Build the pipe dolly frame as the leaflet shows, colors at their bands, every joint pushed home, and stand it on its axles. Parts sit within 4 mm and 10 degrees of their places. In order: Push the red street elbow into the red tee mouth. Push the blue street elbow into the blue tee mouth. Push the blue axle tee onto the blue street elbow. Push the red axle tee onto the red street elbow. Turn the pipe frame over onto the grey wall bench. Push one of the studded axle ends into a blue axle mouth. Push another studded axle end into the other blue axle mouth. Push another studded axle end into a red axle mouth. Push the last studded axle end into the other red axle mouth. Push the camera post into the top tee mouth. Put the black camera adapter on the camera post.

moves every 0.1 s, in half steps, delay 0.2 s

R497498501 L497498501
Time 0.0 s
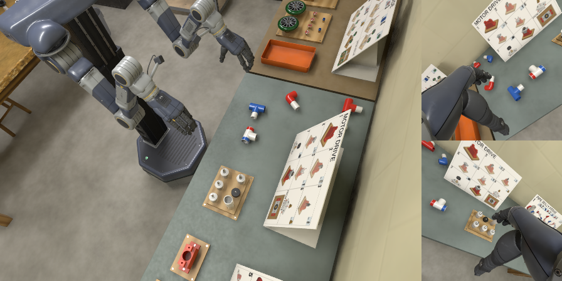C560 R442689380500600500585500447096t515488623i521606624m504606625r487607622l472604602e385705402 L491698445500600500415500552096t515512623i521394624m504394625r487393622l472396602e437708493

hold
Li501500500r500511501l500502501
Li502500500m501500500r500542494l502524507
Li502500500m502500500r502563467l506554496
Lr503549448l507560467
Ll505536455
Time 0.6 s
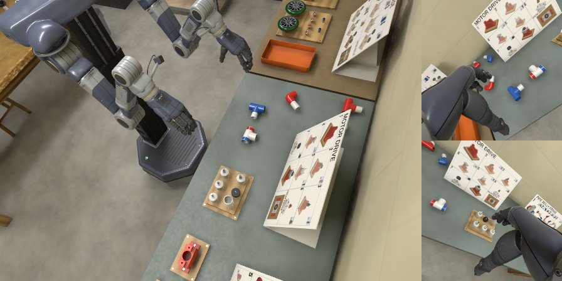C560 R442689380500600500585500447096t515488623i521606624m504606625r487607622l472604602e385705402 L491698445500600500415500552096t515512623i523395624m505394625r488440612l474426609e437708493

Ll501509467
Lr500500496l500499486
Lr500500498l500499496
Lr500499496l500499497
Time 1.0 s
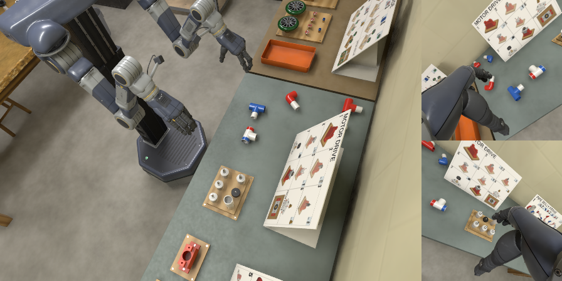C560 R442689380500600500585500447096t515488623i521606624m504606625r487607622l472604602e385705402 L491698445500600500415500552096t515512623i523394624m506394625r490461570l479462563e437708493

Ri501500500r500489501l500498501
Ri502500500m501500500r500458494l502476507
Rm502500500r502437467l506446496
Rm502500500r503452448l507440467
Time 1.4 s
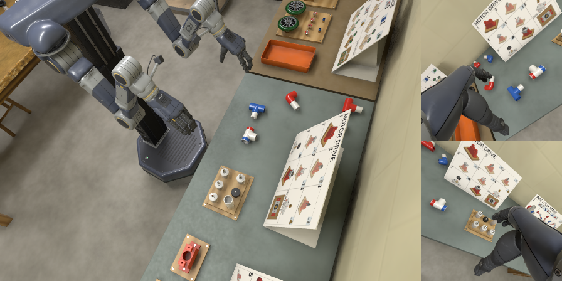C560 R442689380500600500585500447096t515488623i522605624m504606625r487588622l472596606e385705402 L491698445500600500415500552096t515512623i523394624m506394625r490460567l478461560e437708493

Ri501500500l505464455
Rl501491467
Rl500501486
Rr500500498l500501496
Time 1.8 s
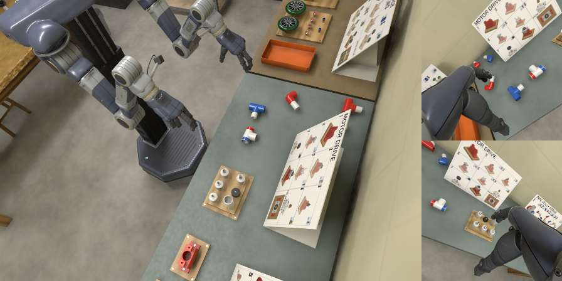C560 R442689380500600500585500447096t515488623i524605624m506606625r490540571l479538565e385705402 L491698445500600500415500552096t515512623i523394624m506394625r490460566l478461560e437708493

Rr500500496l500501497 B503502498
B511508492
B521515484
B531521477
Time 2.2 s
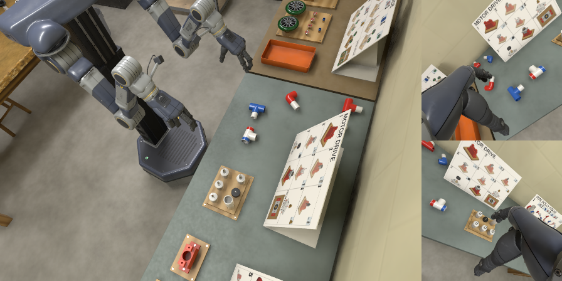C560 R442688379500600500585500447096t515488623i524605624m506606625r490540567l478539560e387705402 L492698444500600500415500553096t515512623i523394624m506394625r490460566l478461560e439708492

B540527472
B546531467
B550534464
B551534463
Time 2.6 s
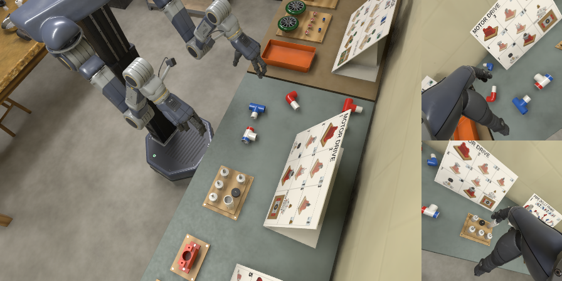C560 R455689373500600500580500440096t515488623i524605624m506606625r490540567l478539560e400705400 L510698433500600500420500560096t515512623i523394624m506394625r490460566l478461560e460708486

R495498503 B550533463
B547531466
B541528470
B533523476
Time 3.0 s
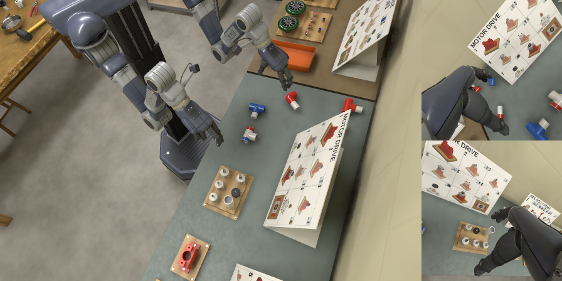C560 R469689363500600500572500431096t515488623i524605624m506606625r490540567l478539560e417705397 L530698417500600500427500569096t515512623i523394624m506394625r490460566l478461560e486708475

B524517482
B514510490
hold
hold
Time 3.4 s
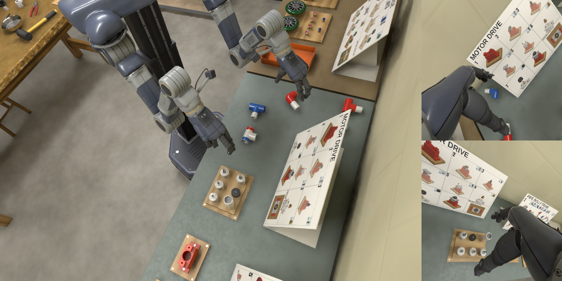C560 R476689357500600500568500427096t515488623i524605624m506606625r490540567l478539560e426705394 L540698408499600500431500573096t515512623i523394624m506394625r490460566l478461560e499708468

hold
hold
hold
hold
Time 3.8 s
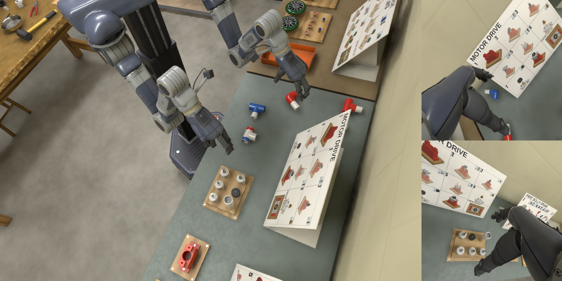C560 R474689358500600500568500427096t515488623i524605624m506606625r490540567l478539560e426705394 L538698408500600500431500573096t515512623i523394624m506394625r490460566l478461560e499708468

hold
hold
hold
hold
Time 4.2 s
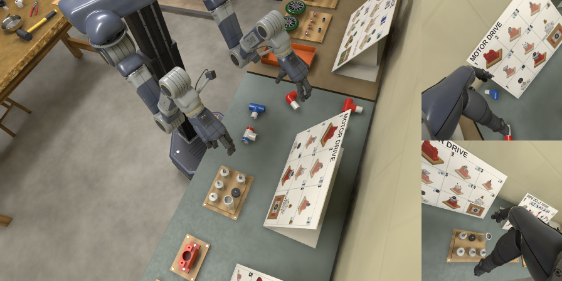C560 R475689357500600500568500427096t515488623i524605624m506606625r490540567l478539560e426705394 L539698408500600500431500573096t515512623i523394624m506394625r490460566l478461560e499708468

R499502502 L499502502
R500510500e500510500 L500510500e501510498
R499522502e501524498 L499522502e503524499
R499536502e500536500 L499536502e501536498
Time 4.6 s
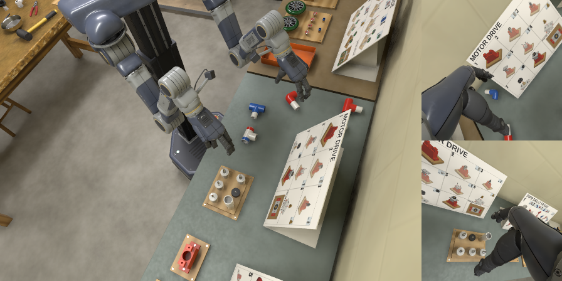C560 R475690357500600500568500427096t515488623i524605624m506606625r490540567l478539560e426706394 L539699408500600500431500573096t515512623i523394624m506394625r490460566l478461560e499709468

R497546501e497544503 L499546502e497544503
R497548501e496546505 L497548501e496544505
R499542502e497542501 L497542501e499540502
R499538502e500538500 L499538502e501538498
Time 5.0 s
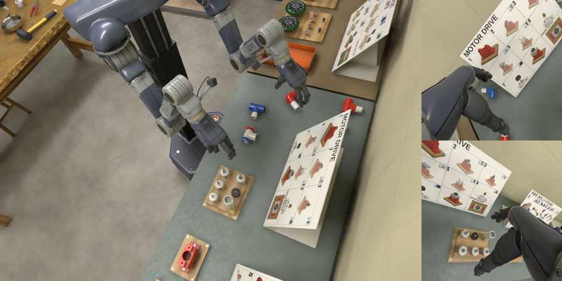C560 R475700357500600500568500427096t515488623i524605624m506606625r490540567l478539560e425715395 L539709408500600500431500573096t515512623i523394624m506394625r490460566l478461560e498718469

R497536501e503538499 L499536502e503538499
R499540502e500540500 L497540501e500540500
R499538502e500540500 L497538501e500540500
R497538501e501538498 L499538502e501538498
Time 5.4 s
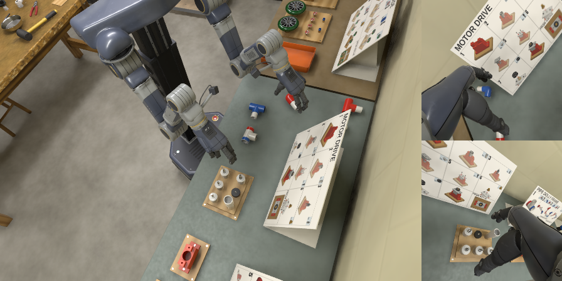C560 R475709357500600500568500427096t515488623i524605624m506606625r490540567l478539560e425724395 L539718408500600500431500573096t515512623i523394624m506394625r490460566l478461560e498727469

R497538501e501540498 L499538502e503538499
R499538502e503540499 L499538502e503540499
R499532502e506536496 L499532502e504538495
R499522502e509528492 L499522502e507530492
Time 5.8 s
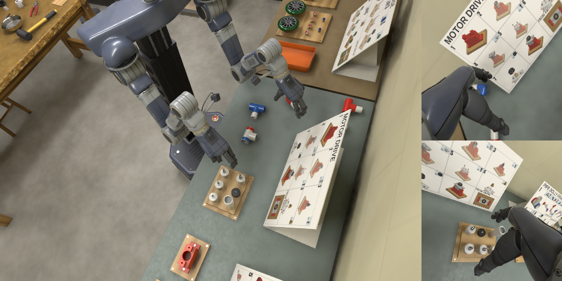C560 R475718357500600500568500427096t515488623i524605624m506606625r490540567l478539560e425733395 L539727408500600500431500573096t515512623i523394624m506394625r490460566l478461560e498736469

Re506514496 L497510501
hold
R497500503
hold
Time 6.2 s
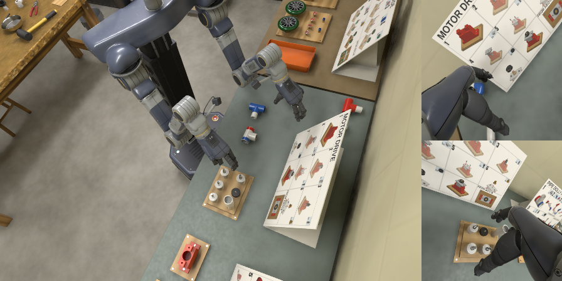C560 R475720357500600500568500427096t515488623i524605624m506606625r490540567l478539560e426737394 L539730408500600500431500573096t515512623i523394624m506394625r490460566l478461560e499739468

hold
R511508518497498501500t500503501i500494501m500497500 L497500501503512497500t500497501i500506501m500503500
R523518541497494503500t500511501i500492501m500488500 L494498498508524494500t500489501i500515501m500512500
R536526564492488504500t500512501i500493500m500488500 L493496496511538491500t500488501i500514500m500512500
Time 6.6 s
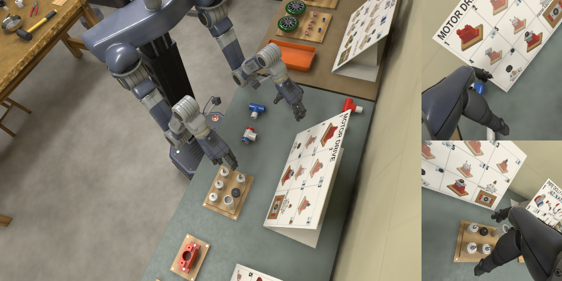C560 R476722359500600500569500428096t515488623i524603625m506606625r490540567l478539560e426737395 L539730408501600501434500575096t515512623i523397625m506395625r490460566l478461560e499739468

R547534582489482507500t500505500i500495500m500495500 L489496494514550490500t500488500i501511500m500512500
R555542596486478510500t500501500i500498500 L487498494517558487500t500489500m500512500
R559546603484474512500t500506501i500496501m500496500r500501499l501500499 L490500493519562485500t500494500i500506500m500510500
R561550606484472512500t500503500i500497500m500497500l501500500 L492500493519564487500t500494500m500505500
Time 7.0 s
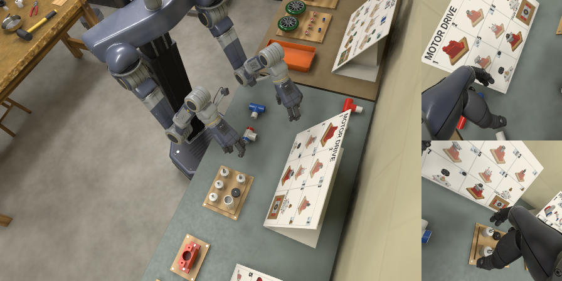C560 R486729375495599491578499437082t515498624i524595625m506596625r490540567l478539560e425741403 L538729407511599510464495593069t515496624i524413625m506411625r490460566l478461560e503737468

R559552603484474512500t500505500i500497500r500500499 L492500498519564487500i500501500
R554552595487478508500t500499500i500500499r500500501 L496504501519564487500t500488499i500505500m500505499r500500498l501500498
R545552582490482505500t500498500i500501500 L499506504519564487500t500498500i500502500m500501500r500500499l501500500
R528548549495490503500 L499508508518564489500i500501500
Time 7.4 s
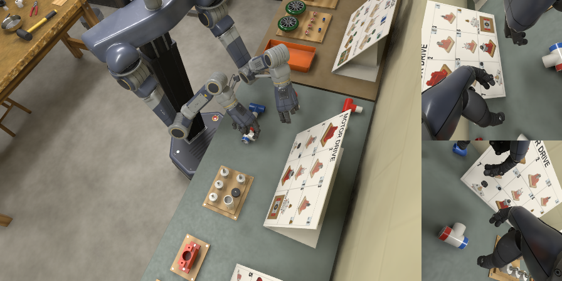C560 R499740397489597478588500453074t515503625i524592625m506593625r490540566l479539560e426744410 L537730406528595515511481598056t515488624i524417625m506417625r490460566l479461559e508734467

R511540518 L501510511520564492500i500498500r500500501l500500501
R501522504r500500499 L505514516518564495500
R497506501 L508514520518566497500e541480522
L510516526517566499500e564470542
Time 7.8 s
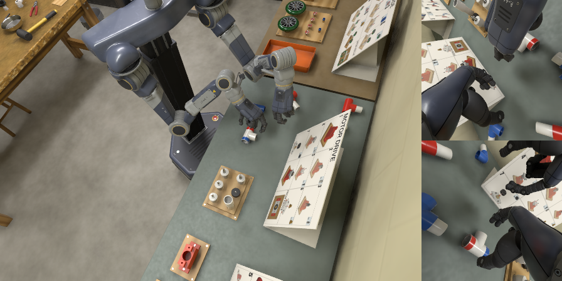C560 R503749404488596475590500457077t515501625i524593625m506593625r490540566l479539560e424745413 L538732408541591512554466577056t515489624i524418625m506417625r490460566l479461560e513731467

L516518537516564503500e569464554
L519522544516564509500e565460559
L520522548514566515500e561454559
L523522560510564520500e556452566
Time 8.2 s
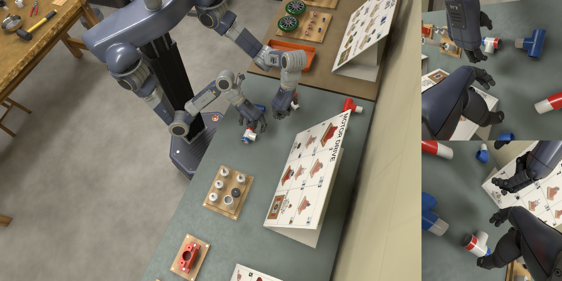C560 R503749404489596475590500457077t515501625i524593625m506593625r490540566l479539560e424745413 L542737415542591502584460536057t515489624i524417625m506417625r490460566l479461560e527723478

L525520571504562527500e550450573
L527520584498558533500e545448584
L530518596492552539500e538442590
L534516603485542541500e524446594
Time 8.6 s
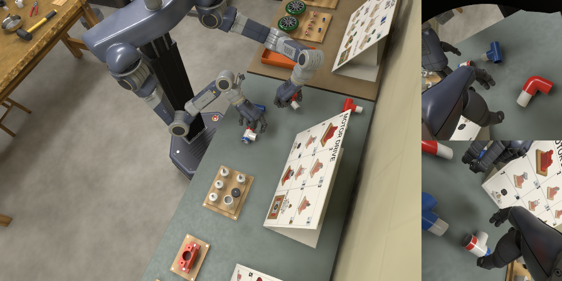C560 R503749404489596475590500457077t515501625i524593625m506593625r490540566l479539560e424745413 L547742430522597489597477490057t515489624i524417625m506417625r490460566l479461560e538713495

L533516599480532538500e514448587
R496500499 L518524567484518524500e507464557
L505528529493508510500e503482524
L500518506e501494504
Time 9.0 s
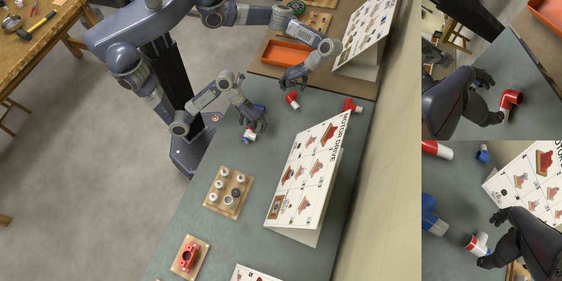C560 R503749404488596475590500457077t515501625i524593625m506593625r490540566l479539560e424745413 L552747449493596474595499468057t515489624i524417625m506417625r490460566l479461560e542702513

L498506499500500500500e501498498
hold
hold
hold
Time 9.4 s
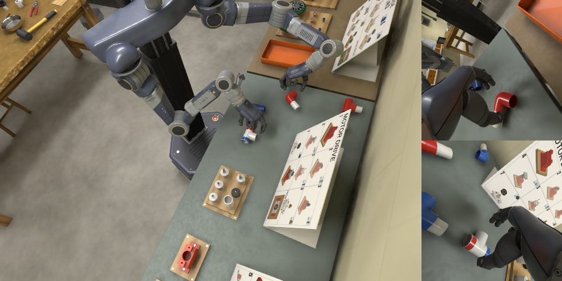C560 R503749404489596475590500457077t515501625i524593625m506593625r490540566l479539560e424745413 L553749450491596473594500467057t515489624i524417625m506417625r490460566l479461560e542702514

hold
L496496501
R496498501
L496496501
hold
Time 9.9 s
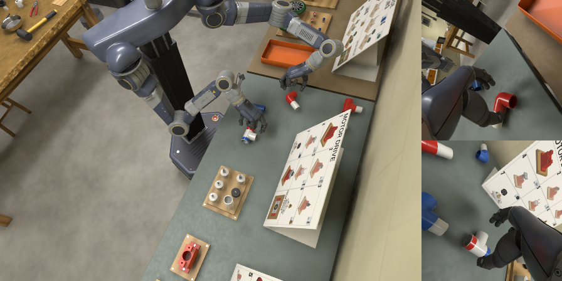C560 R503749404489596475590500457077t515501625i524593625m506593625r490540566l479539560e424745413 L552749450491596474594500467057t515489624i524417625m506417625r490460566l479461560e542702514

hold
hold
R489512494 L490514493e501498496
R483528488499498502500 L482530486e502498494
R482540486 L483544482e499506489
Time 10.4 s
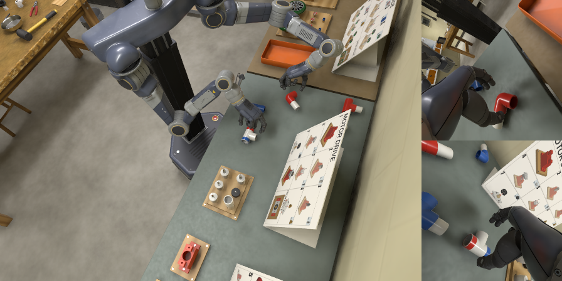C560 R502749404489596475590500457077t515501625i524593625m506593625r490540566l479539560e422746413 L552749450491596474594500467057t515489624i524417625m506417625r490460566l479461560e542701514

R486546485 L487548483e497516484
R491540489 L491540489e496518486
R494526494 L494528492e497512491
R496512499 L497514497
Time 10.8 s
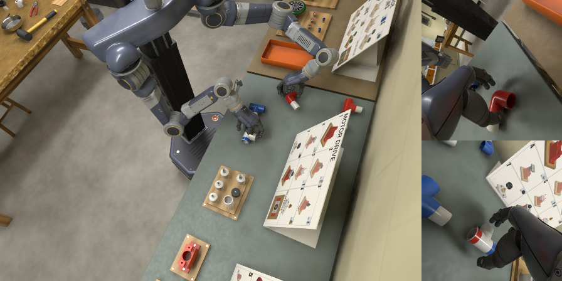C560 R499758401488596475591501458077t515501625i524593625m506593625r490540566l479539560e415749415 L549759446491596474594500467057t515489624i524417625m506417625r490460566l479461560e542704512

hold
hold
Rt500503500i500496500m500496500 Lt500495500i500504500m500504500
Rm500495500 Li500505500m500505500
Rt500503500i500496500m500495500 Lt500495500i500505500m500505500
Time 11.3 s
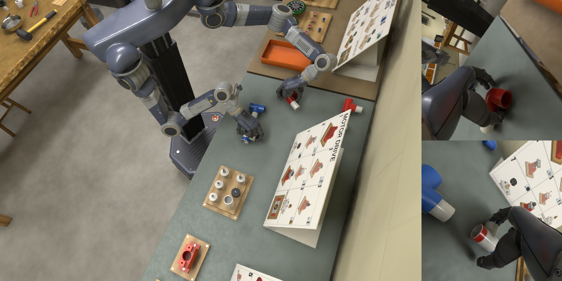C560 R499761400488596475591501458076t515501625i524593625m506593625r490540566l479539560e414749416 L549762445491596474594500467056t515489624i524417625m506417625r490460566l479461560e541705511

Rt500503500i500495500m500495500 Lt500496500i500505500m500505500
Rt500503500m500495500 Lt500496500i500505500m500505500
Rt500503500i500495500m500495500 Lt500496500i500505500m500505500
Rt500503500i500495500m500495500 Lt500496500i500505500m500505500
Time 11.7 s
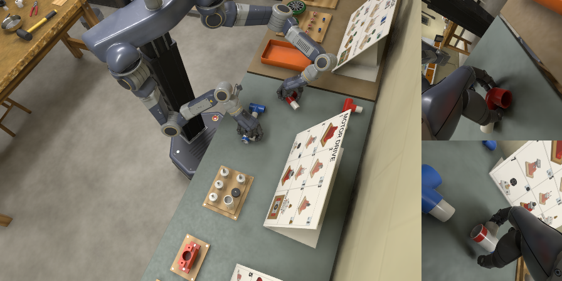C560 R499761400488596475591501458066t515505625i524586625m506586625r490540566l479539560e414749416 L549762445491596474594500467044t515483624i524424625m506424625r490460566l479461560e541705511

Rt500503500i500495500m500495500 Lt500496500i500505500m501505500
Rt500504500i500495500m500495500 Lt500496500i500505500m501505500
Ri500495500m500495500 Lt500495500i500505500m500505500
Rt500504500i500495500m500495500 Lt499500500i500501500m500505500
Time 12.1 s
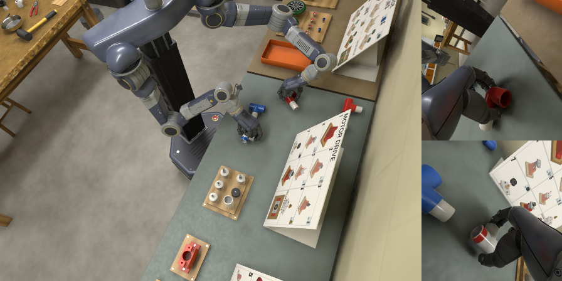C560 R499761400488596475591500458056t515509625i523580625m506579625r490540566l479539560e414749416 L549762445491596474594500467033t515478625i524430625m506431625r490460566l479461560e541705511

Rt500504500i500495500m500495500 Lt500493499i499503499m500503499
Rt500499500i500495500m500495500 Lt501480495i499509498m499507497r500500498l500500498
Rt500507499i500497499m500497499 Lt503469490i498514496m499512494r500500497
Rt501521497i499493498m500493497r500500498l500500498 Lt503468488i498516495m499515493r500500497l501500497
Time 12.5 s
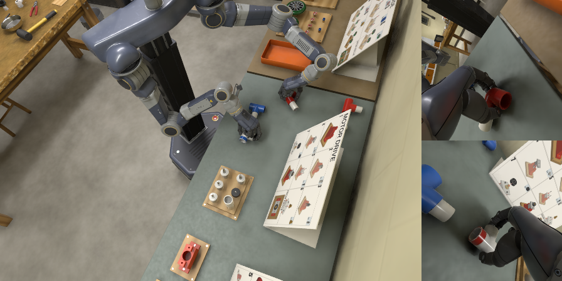C560 R499761400488596475591500458049t515511625i523575626m506574626r490540566l479539560e414749416 L549762445491596474594500467030t515477625i524433625m507434626r490460566l479461560e541705511

Rt502534493i499488497m500488495r500500497 Lt503468488i498518494m500516493r500500497
Rt502533492i499487497m499485495l500500497 Lr500500497l501499498
Rt502534492i499485497m499481494r500500497 Lr500500497l500500498
Rm499480494r500500497l501501498 Lr500500497l500500498
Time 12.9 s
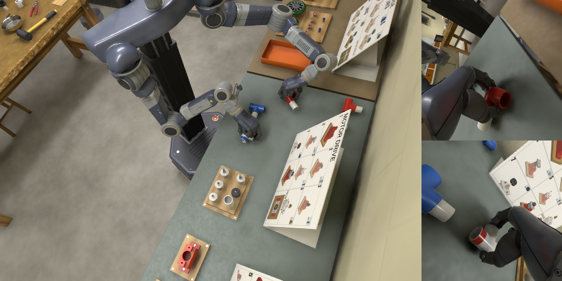C560 R499761400488596475591501458044t516514624i523572625m507575625r490540564l479539558e414749416 L549762445491596474594500467026t516474624i524433625m506434625r490460562l479461556e541705511

Rt502534491r500500497l501501498
Ri500488498r500500497l500501498 Lr500499497l500499498
hold
Rr499501497l500500498 Le495512496
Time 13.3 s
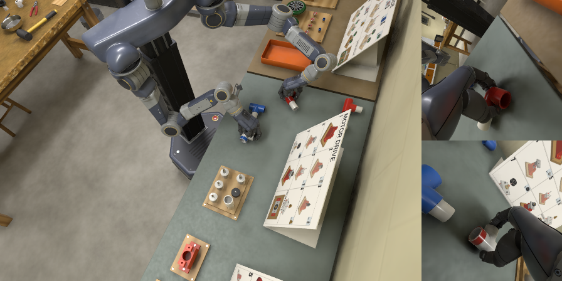C560 R499761400488596475591500458043t515514624i522570624m507574625r491540560l479540555e414749416 L549762445491596474594500467026t516474624i525434625m507434625r491460559l479460554e541705511

Lr499499499l500499498e491524495
Ri499487497l500501498 Le490526493
R498484499 L498482499
R498462499r500501499 L496460499r500498499
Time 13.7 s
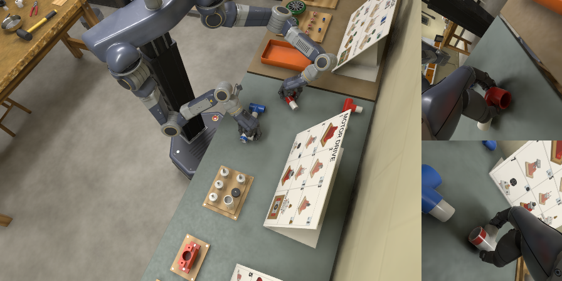C560 R499761400488596475591501458043t515514624i523571625m507574625r490541557l479541553e414749416 L549762445491596473594500467026t516474624i525434625m507434625r490459557l478459552e540709511

R497440497509502490500 L485432489501492503500
R498424493523504480500 L471410474503482509500
R497420489537504470500r500502499l500500499 L455400458505470516500
R497428484546506462500 L442400444507458523500e507488483
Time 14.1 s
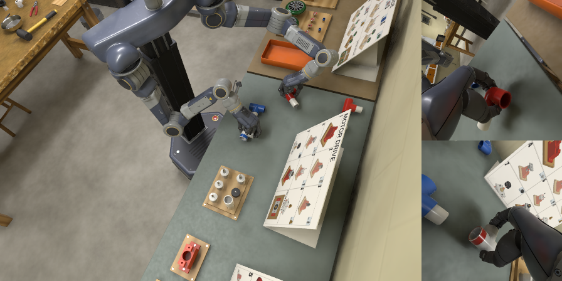C560 R499751400492598480590498457043t516514624i523570625m507574625r490542556l478542552e418748414 L547751444490596474596502471026t516474624i525434625m507434625r490457556l478458551e541706510

R497438484550506457500 L436404437510450528500e504492487
R496446486551506458500 L434406437511444531500e501500490
R498450487551508458500 L434410439510442533500e499504497
R498452487551508458500 L437416442510440535500e496508505
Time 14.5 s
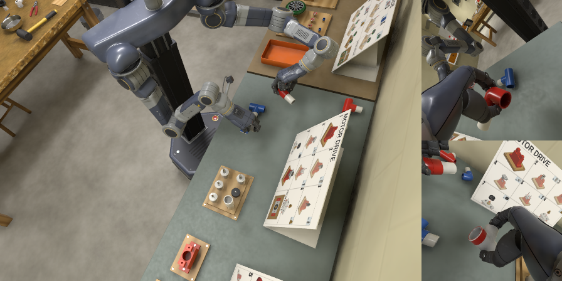C560 R500736398521597514586489451043t516514624i523570625m507574626r490543556l478542551e416748413 L535730431481595476598520504026t516474624i525434625m507434625r490457556l478458551e542705508

R497456489551506458500 L439420442510440535500e495508509
R499460491551506458500 L441420443510440535500e497506510
R499460491551506458500 L441420443508438534500e499498510
R499460491551506458500 L439420442509438532500e505486512
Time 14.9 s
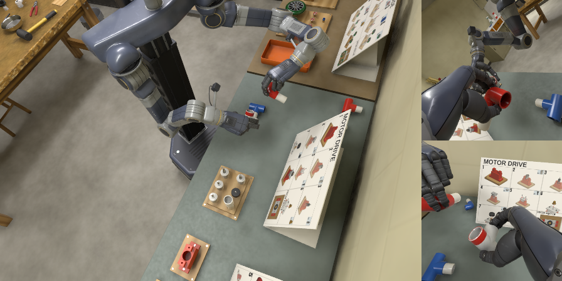C560 R502725397550573547579484441043t516514624i523570625m507574626r490543556l478542551e409751417 L521711418469591473578540548026t516474624i525434625m507434625r490457556l478458551e542705509

R501460492551508458500 L437418442510438533500e511466504
R501460492550508457500 L434416439510440535500e520440498
R502460492548506461500 L435418439507444530500
R504460495545506464500 L439422442507450525500
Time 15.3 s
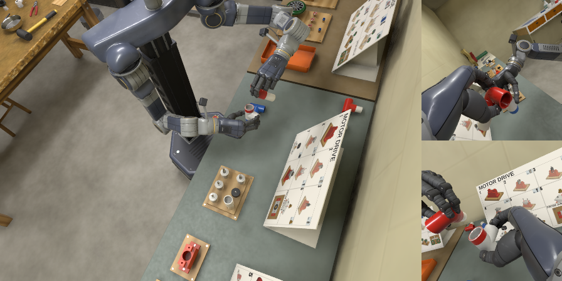C560 R503715395570531564570485430043t515514624i523570625m507574626r490543556l478542551e402752424 L507693405462585464537549579026t516474624i525434625m507434625r490457556l478458551e544697510

R504458495543506463500 L440424445505456523500
R503454497541506463500 L438424444504462520500
R505454497538504468500 L448438454503472516500
R505458497529504476500 L473470474501484509500e496466467
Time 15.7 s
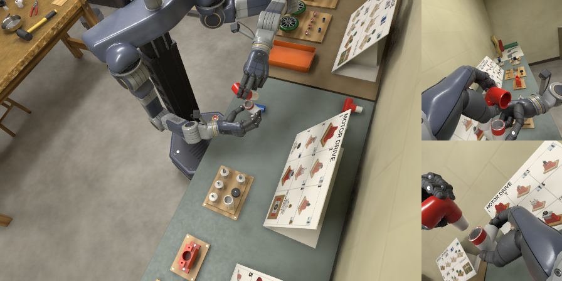C560 R505704394576487564563491423043t515514624i523570625m507574626r490543556l478542551e398753427 L494676392460580456497547588026t515474624i525434625m507434625r490457556l478458551e547670502

R503470497519502485500 L494498494499492504500e501512484
R502484501 Le501512496
R501494503503500499500 L501500503t504469488
hold
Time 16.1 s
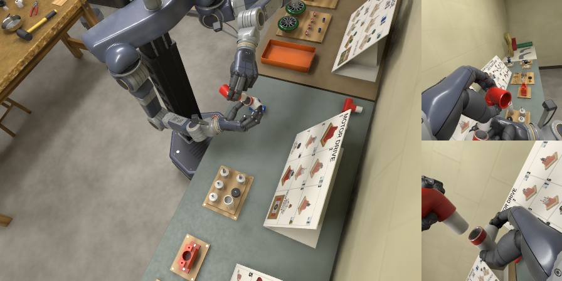C560 R506696392573464558561497421043t515514624i523570625m507574626r490543556l478542551e398753427 L489670387460578452485546588026t515474624i525434625m507434625r490457556l478458551e546666498

hold
Rt503534491i500488497m498480493 L508508496497500503500
L516516495496498507500
L513514498496498507500
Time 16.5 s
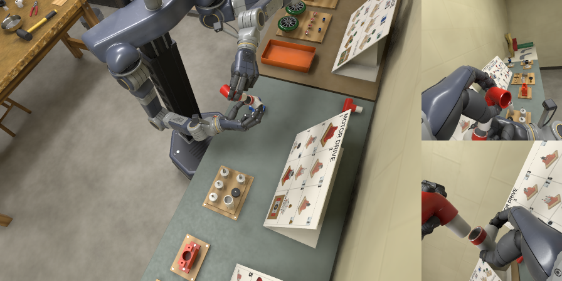C560 R506695392573463557561497421043t515514624i523570625m507574626r490543556l478542551e398753427 L489670387460578452485546587026t516474624i525434625m507434625r490457556l478458551e547667498

L505510504
L503506505500500500500
L502506507
L502508507
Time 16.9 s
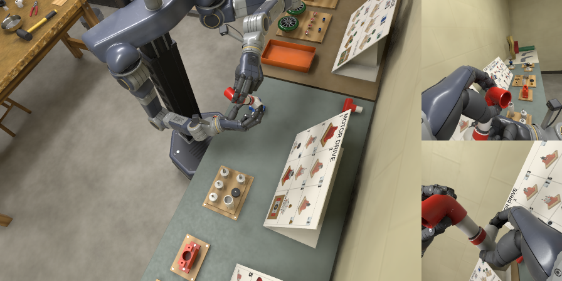C560 R506695392573463557561497421043t516514624i523570625m507574625r490543556l478542551e399753427 L492674386458575450482548586026t516474624i525434625m507434625r490457556l478458551e547671500

L504510506
hold
hold
hold
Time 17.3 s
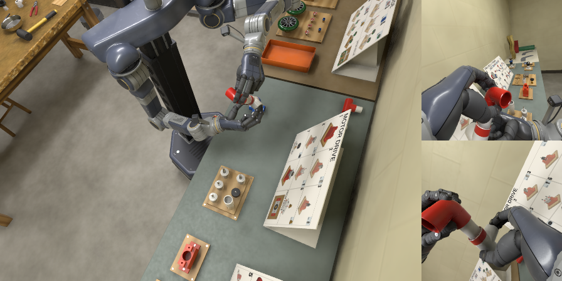C560 R506695393573463557561497421043t516514624i523570625m507574625r490543556l478542551e398753427 L494676387458575450482547586026t516474624i525434625m507434625r490457556l478458551e547673501

hold
hold
L497500503500502500500
L499500504501506503500
Ri500490498 L501500503501506503500
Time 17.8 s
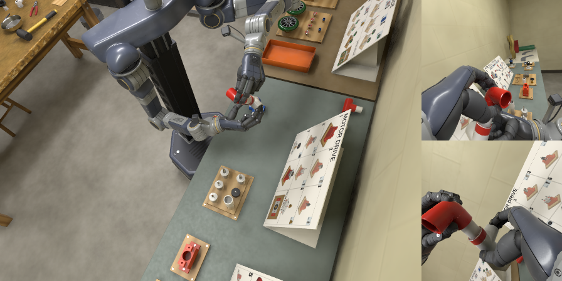C560 R506695392573463557561497421043t516514624i523570625m507574625r490543556l478542551e398753427 L493676387457575450483547586026t516474624i525433625m507434625r490457556l478458551e547674501

L499500502501506503500
hold
hold
hold
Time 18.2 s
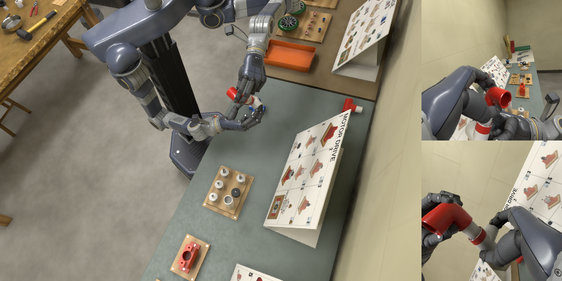C560 R506695392573463557561497421043t516514625i523570625m507574625r490543556l478542551e398753427 L494676388454575453485546587026t516474624i525434625m507434625r490457556l478458551e547676501

hold
hold
L499500502
hold
L497500501
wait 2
L497498501498498499500
